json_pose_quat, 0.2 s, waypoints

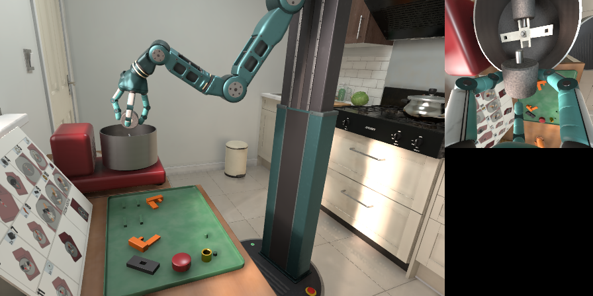R 555 -212 253, 19 -5 -98, -62 77 -16, 71, tips 0 -37 152, 37 21 156, -45 26 153. Base. Camera 824 664 445, -58 -75 -31, -80 60 4
{"arm": {"position": [0.555, -0.212, 0.253], "rotation": [0.080, -0.335, 0.937, -0.058], "gripper": 0.071, "thumb": [0.000, -0.037, 0.152], "index": [0.037, 0.021, 0.156], "middle": [-0.045, 0.026, 0.153]}, "base": [0.000, 0.000, 0.000]}

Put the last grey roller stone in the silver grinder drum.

{"arm": {"position": [0.553, -0.217, 0.225], "rotation": [0.070, -0.374, 0.923, -0.052], "gripper": 0.056, "thumb": [0.000, -0.027, 0.149], "index": [0.024, 0.014, 0.153]}}
